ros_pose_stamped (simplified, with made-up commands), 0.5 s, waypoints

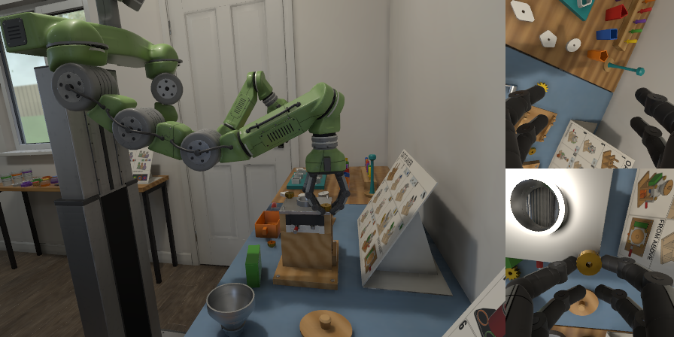R 662 -123 193, 0 0 -100, 99 15 0, 22, tips 18 -19 147, 18 19 147, -18 13 145, -18 -12 145. L 512 431 328, 52 27 -81, 72 38 58, 98, tips 19 57 147, 18 -57 147, -18 -57 147, -18 57 147. Base. Camera 699 -873 466, -27 94 -21, 96 26 -8
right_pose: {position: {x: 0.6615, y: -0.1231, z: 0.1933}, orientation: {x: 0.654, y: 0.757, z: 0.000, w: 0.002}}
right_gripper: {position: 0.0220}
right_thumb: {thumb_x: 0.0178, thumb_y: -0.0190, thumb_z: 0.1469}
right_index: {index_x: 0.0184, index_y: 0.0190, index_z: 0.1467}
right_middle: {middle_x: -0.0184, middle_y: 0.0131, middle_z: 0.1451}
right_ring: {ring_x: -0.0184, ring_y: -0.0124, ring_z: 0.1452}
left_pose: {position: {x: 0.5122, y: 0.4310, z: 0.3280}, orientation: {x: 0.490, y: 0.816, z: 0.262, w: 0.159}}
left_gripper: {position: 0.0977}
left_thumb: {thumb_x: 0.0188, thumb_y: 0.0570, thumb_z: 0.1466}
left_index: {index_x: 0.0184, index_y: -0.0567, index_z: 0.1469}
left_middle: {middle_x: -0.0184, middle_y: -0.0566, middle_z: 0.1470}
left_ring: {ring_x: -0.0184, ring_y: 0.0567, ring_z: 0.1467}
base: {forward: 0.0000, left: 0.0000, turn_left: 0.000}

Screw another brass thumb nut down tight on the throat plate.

right_pose: {position: {x: 0.6652, y: -0.1214, z: 0.1933}, orientation: {x: 0.574, y: 0.819, z: 0.000, w: 0.002}}
right_gripper: {position: 0.0248}
right_thumb: {thumb_x: 0.0179, thumb_y: -0.0211, thumb_z: 0.1470}
right_index: {index_x: 0.0184, index_y: 0.0207, index_z: 0.1469}
right_middle: {middle_x: -0.0184, middle_y: 0.0142, middle_z: 0.1451}
right_ring: {ring_x: -0.0184, ring_y: -0.0135, ring_z: 0.1452}
left_pose: {position: {x: 0.5123, y: 0.4310, z: 0.3278}, orientation: {x: 0.490, y: 0.816, z: 0.262, w: 0.159}}
left_gripper: {position: 0.0980}
left_thumb: {thumb_x: 0.0188, thumb_y: 0.0571, thumb_z: 0.1465}
left_index: {index_x: 0.0184, index_y: -0.0571, index_z: 0.1469}
left_middle: {middle_x: -0.0184, middle_y: -0.0569, middle_z: 0.1470}
left_ring: {ring_x: -0.0184, ring_y: 0.0570, ring_z: 0.1467}
